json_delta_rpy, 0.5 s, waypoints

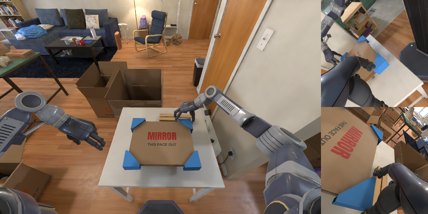R 580 -150 121, -1 1 -100, 18 98 1, 91, tips 15 -7 124, 23 98 127, 6 100 125, -10 40 66, -22 39 60. L 352 299 237, 0 0 -100, 17 98 0, 92, tips 15 6 125, 23 -100 126, 7 -101 125, -10 -40 66, -21 -39 59. Base. Head 0 46. Camera 115 1 708, 70 0 -72, 0 -100 0

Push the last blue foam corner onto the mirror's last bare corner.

{"right": {"position": {"x": -8.5, "y": -7.1, "z": 69.8}, "thumb": {"thumb_x": 0.0, "thumb_y": 0.4, "thumb_z": 0.1}, "index": {"index_x": 0.3, "index_y": 4.5, "index_z": -1.8}, "middle": {"middle_x": -0.1, "middle_y": -0.1, "middle_z": -0.1}, "ring": {"ring_x": 0.0, "ring_y": 0.3, "ring_z": -0.9}, "little": {"little_x": 0.4, "little_y": 0.3, "little_z": -0.8}}, "left": {"position": {"x": -0.2, "y": 0.6, "z": 0.3}, "thumb": {"thumb_x": -0.1, "thumb_y": -0.3, "thumb_z": -0.2}, "index": {"index_x": -0.1, "index_y": 0.0, "index_z": 0.0}, "middle": {"middle_x": 0.0, "middle_y": 0.2, "middle_z": 0.0}, "ring": {"ring_x": 0.1, "ring_y": 0.0, "ring_z": -0.4}, "little": {"little_x": 0.8, "little_y": -0.3, "little_z": 0.3}}, "base": {"forward": 0.2, "left": 0.0, "turn_left": 0.0}}
